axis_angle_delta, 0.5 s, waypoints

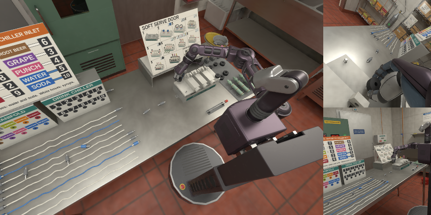R 501 98 939, 0 0 -100, -33 94 0, 24, tips 12 19 105, 20 56 105, 5 57 106, -9 36 47, -18 35 43. Base. Camera -108 435 1703, 48 -18 -86, -29 -96 4

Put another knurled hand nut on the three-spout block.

position: 0.0 -0.1 -1.0; gripper: 1.0; thumb: 0.2 1.6 -0.4; index: -0.1 -0.7 -0.2; middle: 0.0 -0.9 -0.3; ring: 0.0 0.0 0.0; little: 0.0 0.0 0.0
base: 0.0 0.0 0.0
